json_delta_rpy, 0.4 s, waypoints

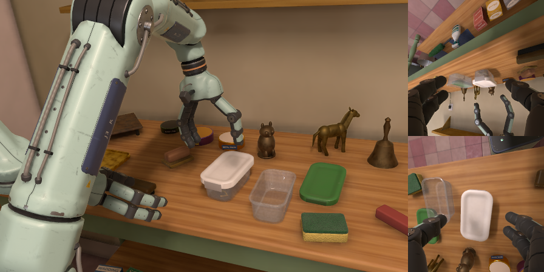R 640 -352 161, -2 -19 -98, 28 94 -19, 112, tips 0 -68 177, 15 66 178, -15 66 178. L 421 -233 127, 62 -53 -58, 65 76 0, 113, tips 0 69 177, 15 -67 178, -15 -67 178. Camera -234 -581 597, 87 25 -43, 24 -97 -8

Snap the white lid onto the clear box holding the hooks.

{"done": true}
